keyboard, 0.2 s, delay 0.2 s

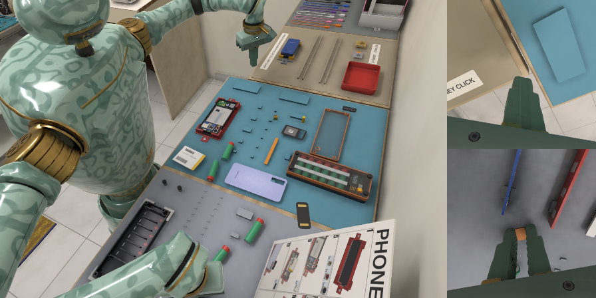R -100 598 109, 0 100 0, -100 0 -7, 12. L 64 539 844, 0 100 1, -91 1 -41, 0. Base. Camera 610, -7 77 63, 100 9 0

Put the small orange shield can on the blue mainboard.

R> r4 x3
